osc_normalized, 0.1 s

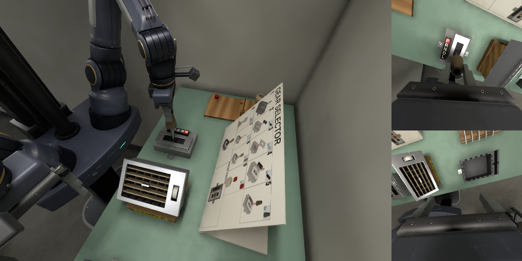R 380 -220 284, 0 0 -100, 0 -100 0, 110. L 354 160 184, 0 0 -100, 42 -91 0, 29. Base. Camera 632 -181 592, -31 58 -75, 89 45 -2

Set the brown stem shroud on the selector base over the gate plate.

[0.000, 0.000, 0.000, 0.000, 0.000, 0.000, -1.00, 0.000, 0.001, -0.081, 0.000, 0.000, 0.000, 1.00, 0.000, 0.000, 0.000]
